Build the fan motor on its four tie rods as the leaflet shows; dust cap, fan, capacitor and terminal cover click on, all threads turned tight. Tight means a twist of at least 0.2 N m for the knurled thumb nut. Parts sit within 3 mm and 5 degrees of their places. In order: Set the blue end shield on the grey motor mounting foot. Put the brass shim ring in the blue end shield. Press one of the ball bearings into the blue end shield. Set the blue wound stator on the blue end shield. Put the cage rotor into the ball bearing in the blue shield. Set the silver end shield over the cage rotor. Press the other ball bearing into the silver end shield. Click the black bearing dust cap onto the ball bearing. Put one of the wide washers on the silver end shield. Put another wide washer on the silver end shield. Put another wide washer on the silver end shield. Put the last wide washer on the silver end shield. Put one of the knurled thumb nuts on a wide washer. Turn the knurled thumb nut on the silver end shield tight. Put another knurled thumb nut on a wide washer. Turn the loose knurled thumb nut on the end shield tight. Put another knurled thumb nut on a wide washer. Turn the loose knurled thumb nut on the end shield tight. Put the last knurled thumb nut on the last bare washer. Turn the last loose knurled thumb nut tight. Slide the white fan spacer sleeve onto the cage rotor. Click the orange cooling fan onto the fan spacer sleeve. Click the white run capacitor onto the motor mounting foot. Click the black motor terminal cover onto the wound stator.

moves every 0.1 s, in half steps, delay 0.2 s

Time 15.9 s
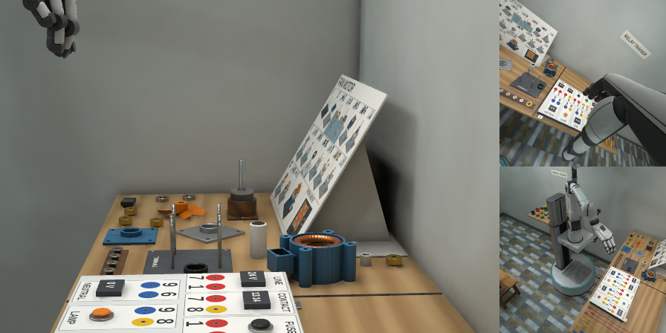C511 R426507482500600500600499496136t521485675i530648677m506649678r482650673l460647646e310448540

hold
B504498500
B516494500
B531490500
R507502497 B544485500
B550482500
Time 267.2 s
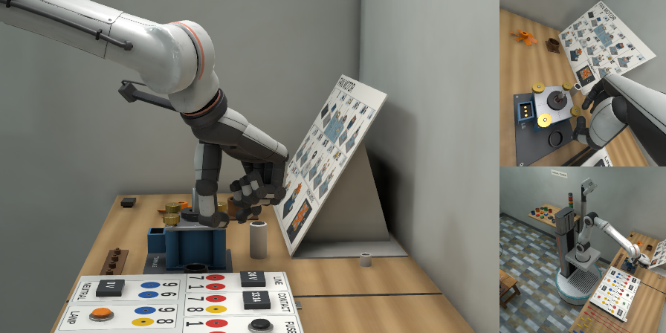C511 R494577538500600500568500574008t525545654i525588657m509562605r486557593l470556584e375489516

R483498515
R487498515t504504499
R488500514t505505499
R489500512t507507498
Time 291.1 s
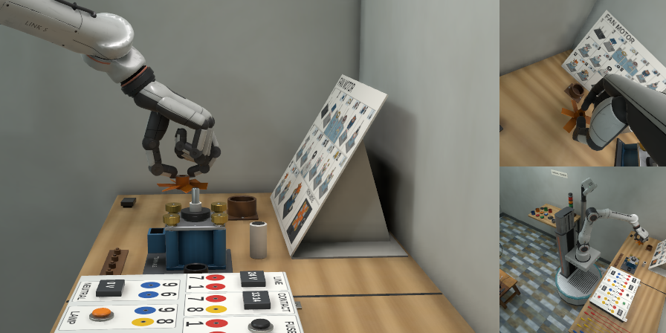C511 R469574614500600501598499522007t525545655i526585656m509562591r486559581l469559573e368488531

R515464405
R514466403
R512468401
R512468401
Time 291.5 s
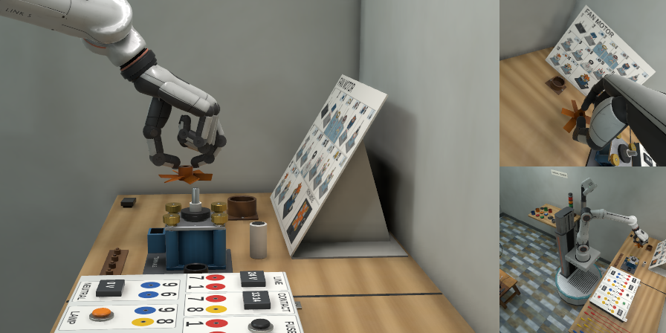C511 R472566594500600502598499522008t525545655i526585656m509563589r486560580l469559572e359487521

R513468404
R515470401
R515472401
R514476403
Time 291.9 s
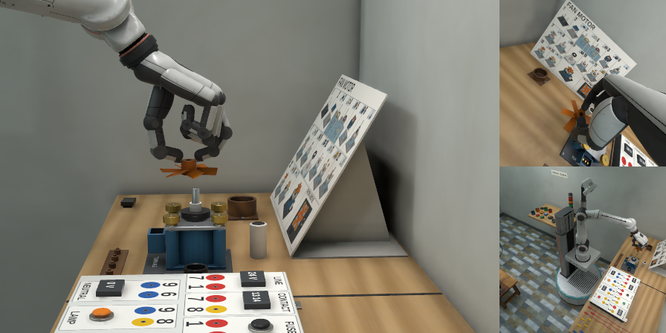C511 R475560576501600502598499522008t525545655i526585656m509563589r486560580l469559572e351487516

R512480409
R510490426
R506500446
R502514472i501492497m500501499r499501499
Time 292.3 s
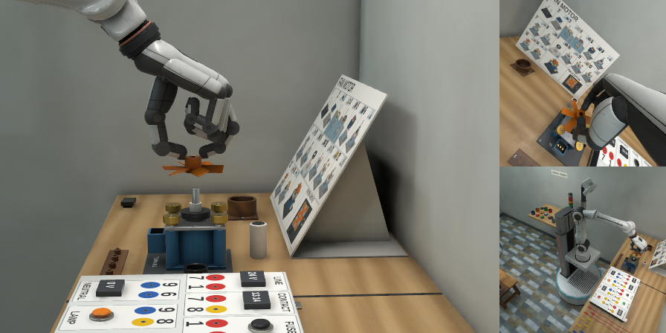C511 R478555553501600502598499522008t525545655i526585656m509563589r486560580l469559572e347487515

R500520490
R500514500
R500504500
hold
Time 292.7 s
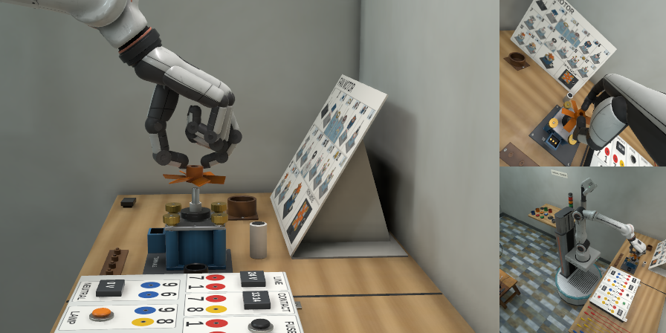C511 R479558548500600501598499522008t525546654i525585657m509564589r485561579l469560572e346487516

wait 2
R498506499
R498514499
R498518499
R501520498499500497500
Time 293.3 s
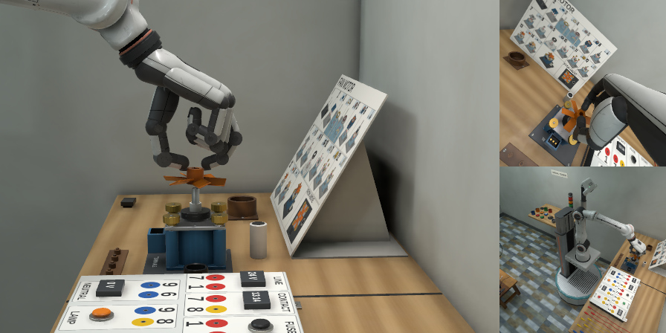C511 R479559548500600501598499522008t525546654i525585657m509564588r485561579l469560572e346487516

R498522499
R498520499
R498510499
hold
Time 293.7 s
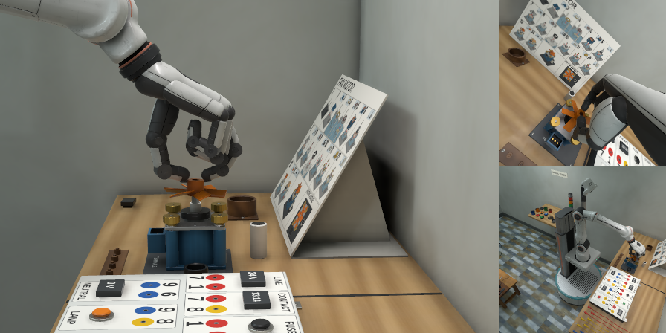C511 R479564548501600500598499522008t525546654i525585657m509564588r485561579l469560572e346487516

hold
hold
R499514497t502512495i502488494m500500501r500500501
R499526497t503521490i504480489m500499502r500500502l501499501
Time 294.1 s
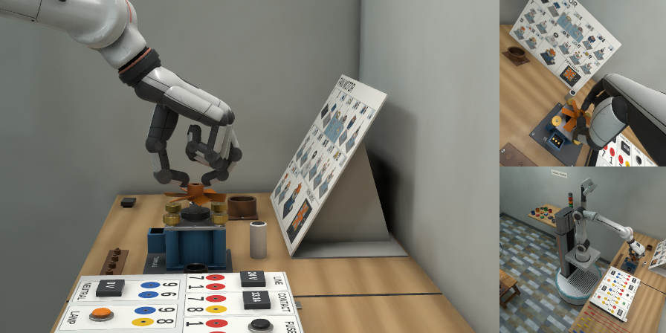C511 R479565548502600500598498522008t525546654i525585657m509564588r485561579l469560572e346487516

R498530499t504528486i505475485r500500501
R497538501t503528486i505474485
R497540501i504474485m500500499r500501499l500501499
R498536499499500504500t504528487m500501499
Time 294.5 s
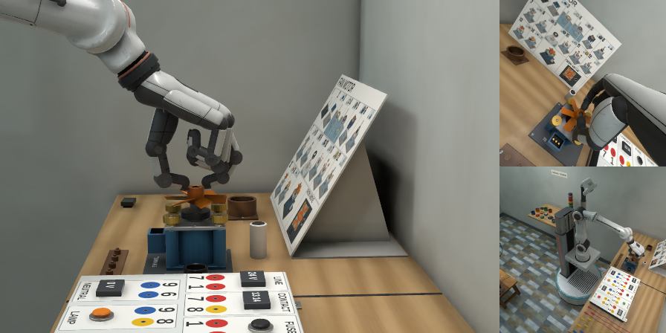C511 R479566548503600501598497521008t525545654i526585656m509563590r486560581l469559573e347487516

R497524498
R497512498
R498502499
R498494499
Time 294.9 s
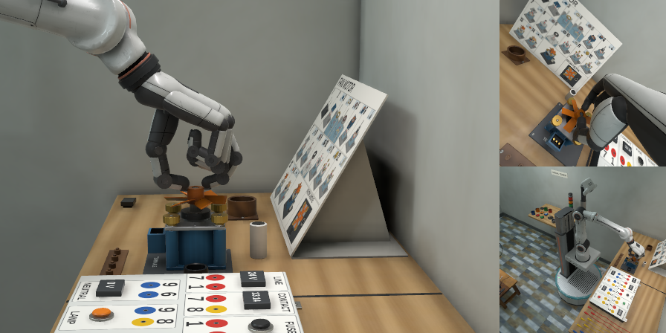C511 R479566548502600501598498522008t524545654i525584656m509564589r486561580l469560572e347487516

R498492499
hold
hold
R500496500t502515493i503486493
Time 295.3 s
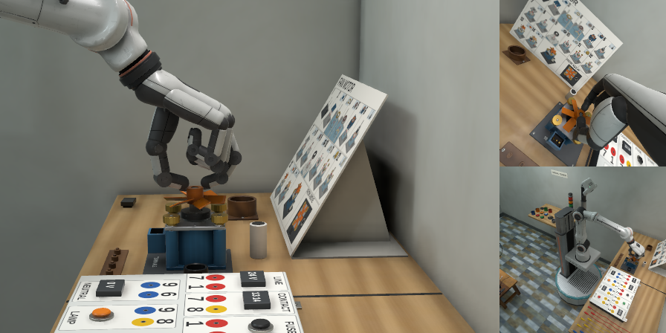C511 R479566548501600501598499522007t524546655i525584657m509564589r486561580l469560572e347487516

Rt500500499i500499500
R498498499t500499500i500501500
Rt500498500i500502500
Rt500497500i500503500
R498498499t500499500m500499503r500499502l500499502
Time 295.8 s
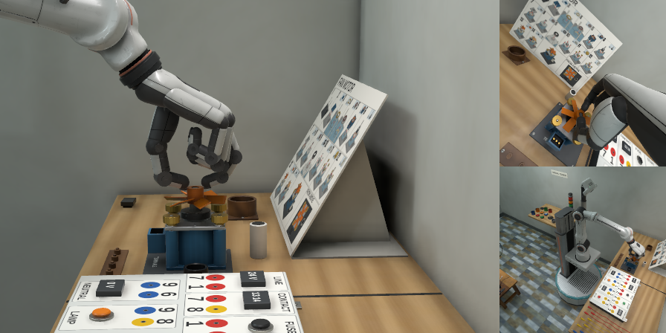C511 R479566548501600501598499522008t525545655i525585657m509564589r486561580l469560572e347487516

R498484499t500495499i499507499m500499508l501497504
R503466499500504500500i499507499m500499508r500497509l501497508
R520462509500512500500m500500509r500499506l501499504
R540472523500520500500m500499507r500499503l501500502
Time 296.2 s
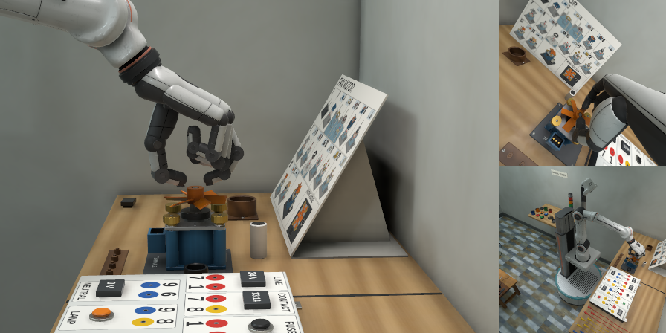C511 R479563548501600501598499521015t525541655i525591657m509563595r486560582l469557575e346487516

R564490537500528500500m500499506r500500503l501500502
R578504545500534500500l500500504
R578530545500536500500r500500503l500500502
R567552537501536498500r500500503l500500502
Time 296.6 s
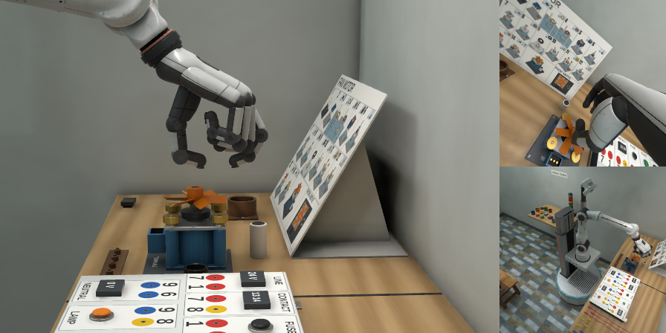C511 R489559554501600501600499504018t524538654i524594656m509562604r486558589l469556580e355486517

R546570525499534497500l501500502
R525576513499530497500r500499502
R508564506499522497500l501499501
R500544500501512498500r500499501
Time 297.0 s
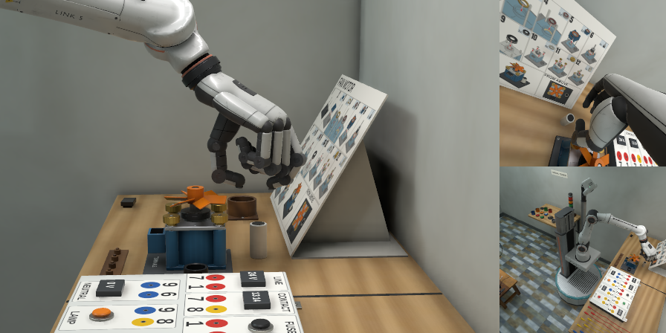C511 R502569561500600501598500481018t525539654i524594656m509562605r486558592l469556583e373488524

R498520499501504498500
hold
hold
hold
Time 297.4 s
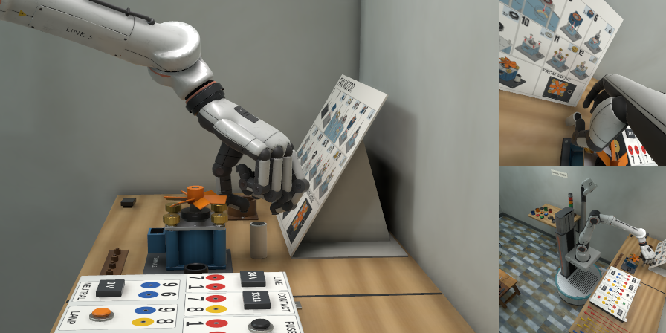C511 R503579562501600501595499470018t525539654i524594656m509562605r486557594l470555584e377490527

hold
R497510498
R497520498
R498524499
R498518499498500499500
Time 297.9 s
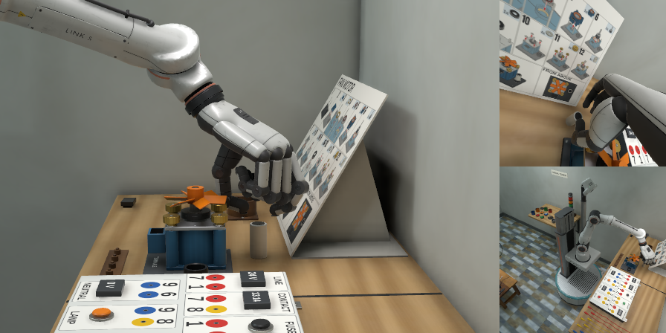C511 R503581562501600501595499470018t525539654i524594656m509562605r486557594l470555584e377490527

R498510499
hold
hold
Rt500503500i500497500
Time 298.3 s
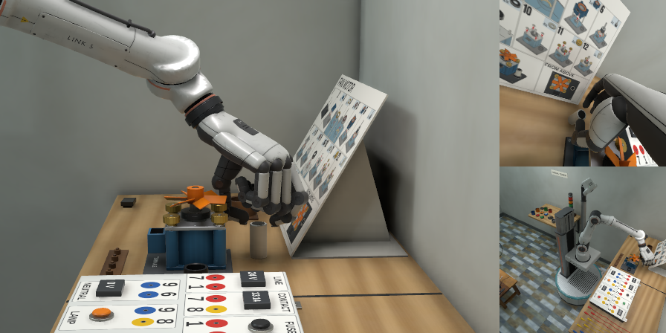C511 R503584562501600500595499470018t525539654i524594656m509562605r486557594l470555584e378490527

Rt500505500i501495500
hold
Rt500503500i501495500
Ri500495500
Rt500502500i500495500
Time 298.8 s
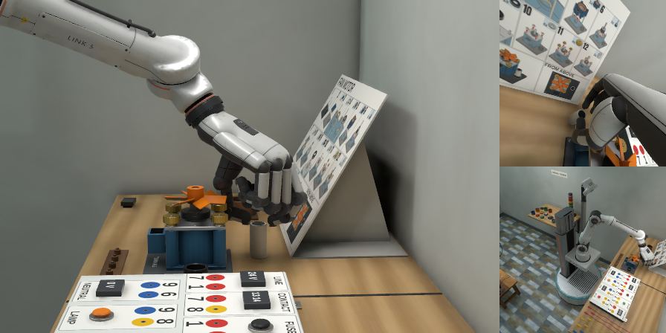C511 R503584562501600500595499470012t525543654i525590656m509562605r486557594l470555584e378490527

Rt500503500i500495500
Rt500501499i500498499r500500499
Rt500505497i501495497m500500497r500501496l500501497
Rt501509496i502491495m500500495r500500496l501500496
Rt501508497i502492496r500500496l501501496
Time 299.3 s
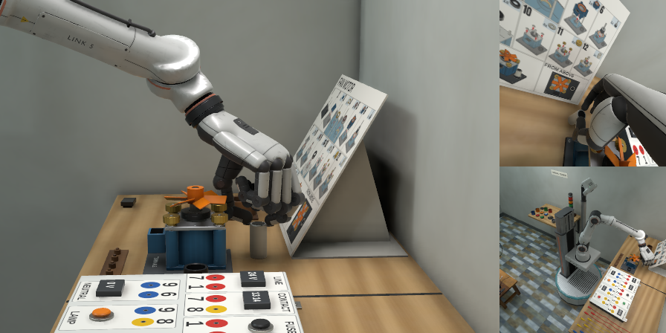C511 R503584562501600500595499470009t525544655i525586657m509562605r486557594l470555584e378490527

R498496499t501505498i501495498m500500495r500500496l501501496
R498490499t500504498i500496498m500500496r500500496
R497474498m500500496r500501496l500501497
R499456494m500500496r500501496l500501497
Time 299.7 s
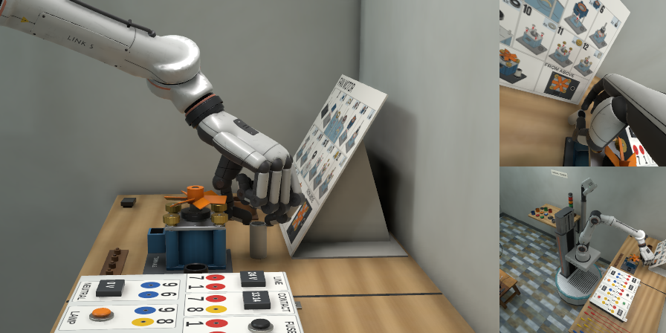C511 R503584562501600500595499470009t525544655i526585657m509562599r486557588l470557579e378490527

R507434483m500500496r499501496l500501497
R514422469m500500496r499501496l500501497
R526430445502498501500m500501497
R539450423500496500500m500501497r500502498l500501498
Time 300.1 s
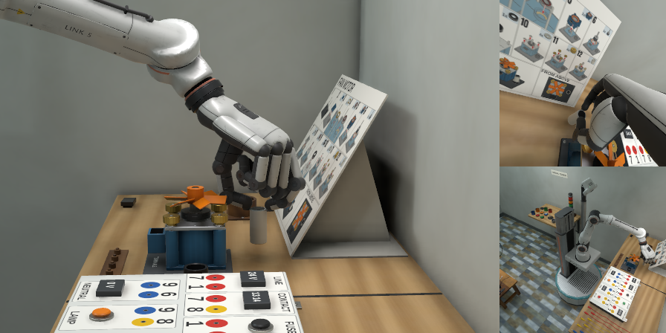C511 R504576560501600500595499470009t524543655i525585657m509562593r486558583l470558575e376489526

R546476410500492500500t501505498m500502498
R543492406500490500500t501506497i501494497r500502499
R532504405499490497500t501507497i501493497
R512506413499490497500t501508497i502492496
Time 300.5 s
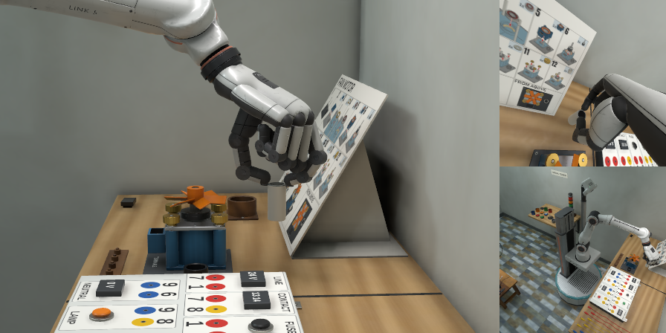C511 R511565546501600500596499474010t524543654i525585657m509563589r486560580l469559572e378490523

R476508432499490497500t501510496
R444508454499492497500i502491495
R415506482499492497500t501512496i502489495
R400506504498490499500
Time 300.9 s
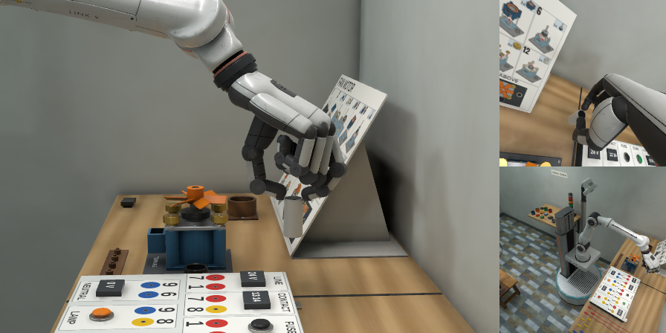C511 R514566528501600501598499482010t525544654i526586657m509564589r486561580l469560572e378489519

R393508514500488500500
R398514514500488500500
R413522513499490502500
R433526509501492503500
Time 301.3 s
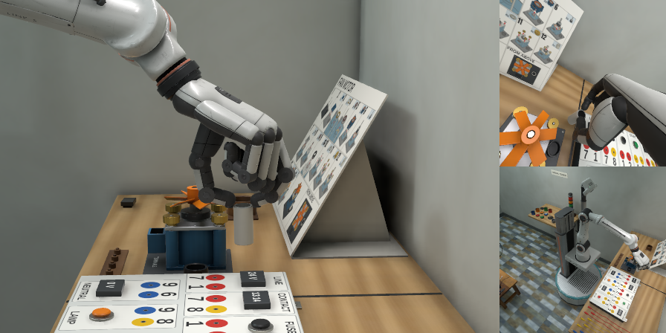C511 R494568527503600500599497489010t525544655i526586657m509564589r486561580l469560572e357486518

R462528505
R486528503501498503500
R499518502
Rt501508496i501492496r499501499
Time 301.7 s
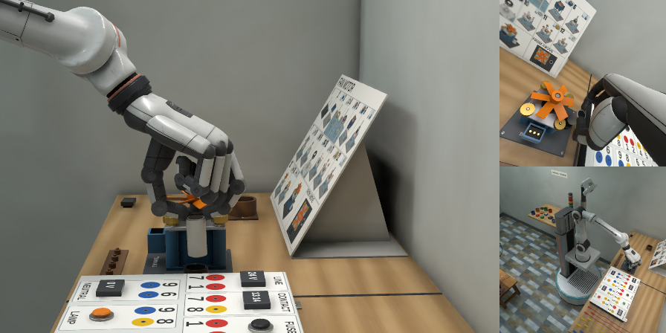C511 R480573528504600500600496495010t525544655i526586657m509564589r486561580l469560572e344487517

Rt500507497i500493497
Rt500505498i500494498
hold
hold
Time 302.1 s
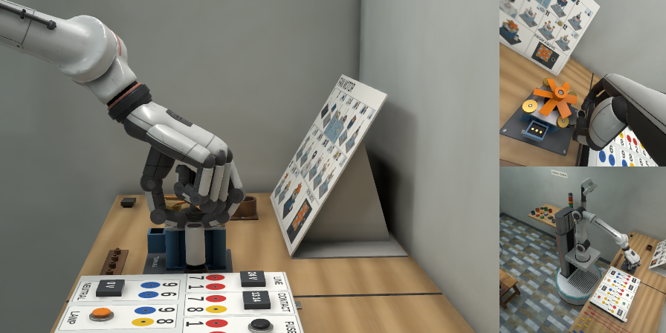C511 R480576529503600500600497495010t525544655i525586657m509564589r485561579l469560572e345487517

R500508500499498502500
R499516502498498503500
R499518502
R500514500
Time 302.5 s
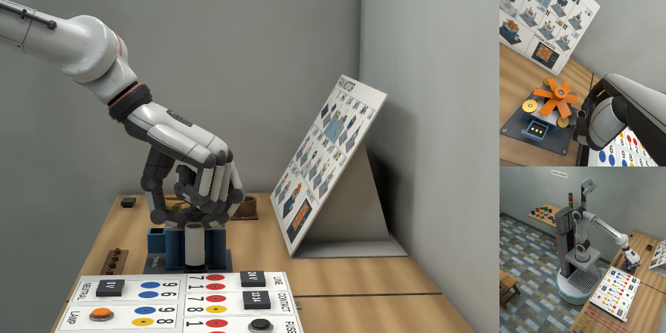C511 R480576529502600500600498496010t524544655i525585657m509564589r485561579l469560572e345487517

Rt501507497i501494497
Rt501506497i501495497
R498498499
hold
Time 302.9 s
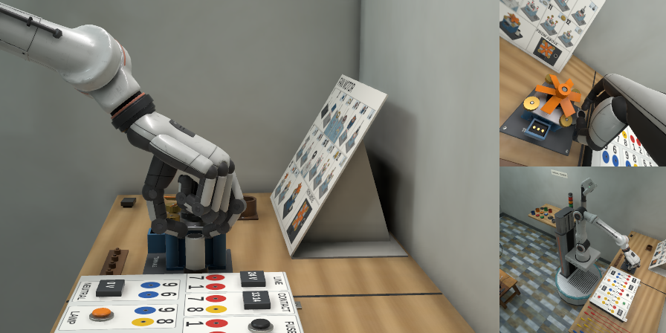C511 R480580529501600499600499496010t524544655i525585657m509564589r485561579l469560572e347487517

R498500499t500507497i501493497m500500501r500500501
R498508499t501511496i502489495l501499501
R498518499t501514494i502487493
R500524500
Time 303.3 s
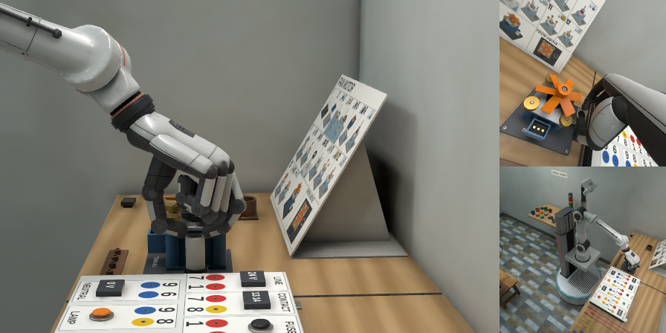C511 R480580529501600499600499496010t525544655i525586657m509564589r485561579l469560572e347487517

R498528499t501516494i503485493r500500499
R496534499t502519493i503482492m500500499l500501500
R496538499t502522492i504480491
Rt502525490i504478489
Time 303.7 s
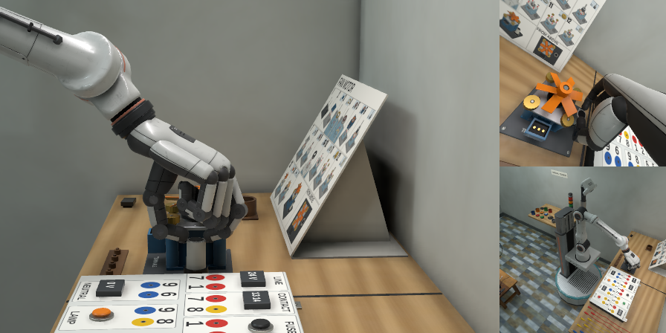C511 R480582529502600499600498496010t524543654i525585656m509564590r486561580l469559573e348487517

Rt503527489i505476488r500501499
R496524502t502529488i502473485l501500500
R497510501
R498500496
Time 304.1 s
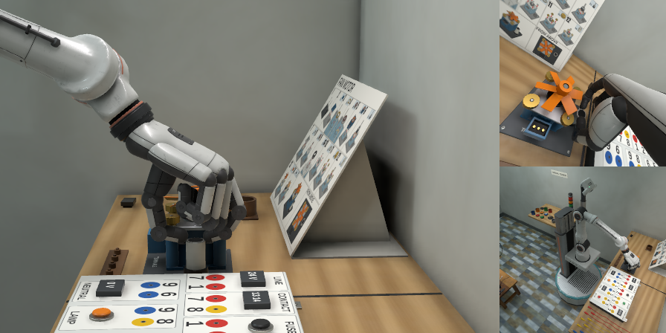C511 R480582529503600500600497496010t525543653i531585656m509564589r486561580l469560573e348487517

R498492496t506529487
R498490496
hold
R499492494i506471482
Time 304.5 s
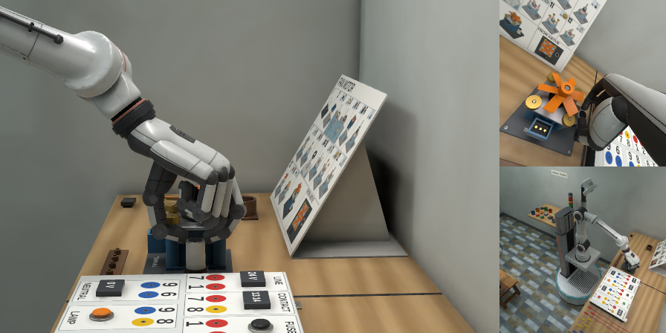C511 R480582530501600500600499496009t522545655i525586658m509564589r486561579l469560572e348487517

hold
Rt504522489i504478487
R499494494t501508497i501492496
Rt500499500i501501500
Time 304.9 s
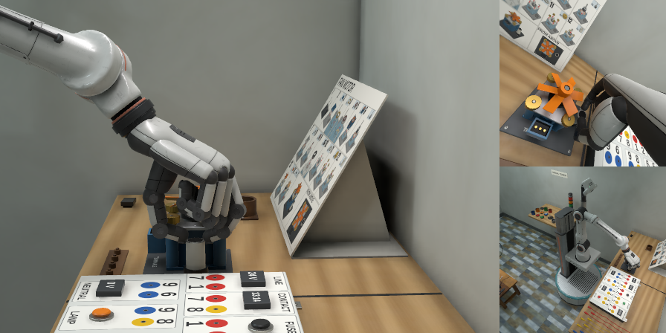C511 R480582530501600500600499496009t522545655i525586658m509564589r486561579l469560572e348487517

R498496496i500502500
Rt499498500i500503500
R498502499t500496500i499506500m500499503r500499502l500499502
R500498500t501499499i500502499m500498509r500496505l501497504
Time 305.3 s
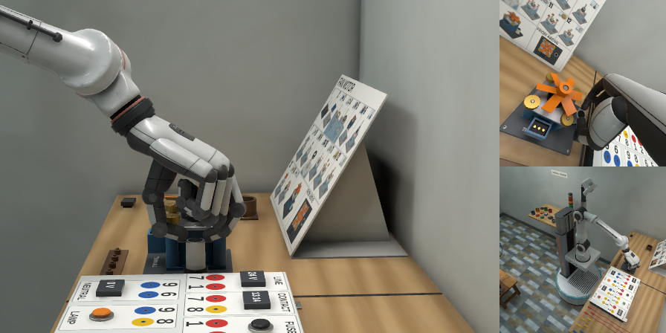C511 R480581529501600499600499496010t523544655i525587658m509564589r486561579l469560572e347487517

R500478500t501494499i499505498m500497511r500495506l501497508
R499454502500496500500t500490500i499509499m499499510r500498508l500499505
R494428513500484500500t500492500m499500507r500500506l500499503
R488416531499474502500r500500503l501500502
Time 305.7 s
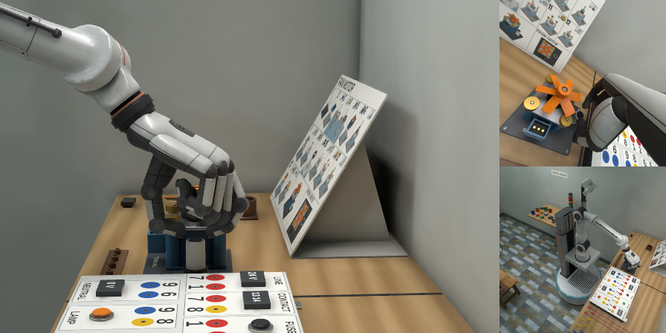C511 R480578529501600499600498497017t523539655i524593657m509561599r486557586l469556579e347487517

R480422557500468500500r500500503l501500502
R473442581502466501500m500500501r500500503l501500502
R468462595502464501500r500500503l500500503
R464480601502464501500
